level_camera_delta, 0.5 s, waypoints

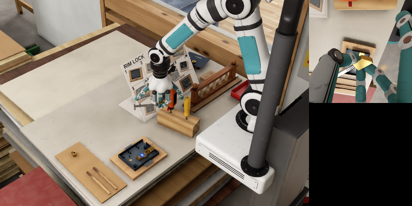R 25 1070 1278, 3 100 2, 5 2 -100, 13, tips 0 -16 146, 89 -29 145, 8 11 145, -7 11 145, -100 -32 140. Base. Camera 1303, 0 64 77, 100 0 0

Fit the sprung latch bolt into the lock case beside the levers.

R429596466499427498487t500525483i500500500m497481489r503481489l499500500 B500500500
